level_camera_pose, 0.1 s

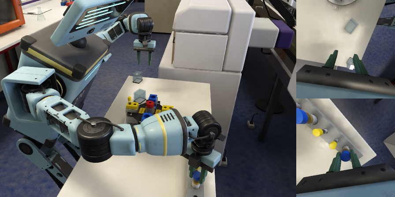R 170 639 561, 0 100 -1, 75 -1 -67, 27. L -13 531 1262, 0 100 -1, -98 0 19, 48. Base. Camera 727, 1 52 86, 100 -1 0
R543660390500600499575499433027 L497633565500600499402500519048 B500500500

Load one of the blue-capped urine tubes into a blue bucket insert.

R543657390500600499575499433021
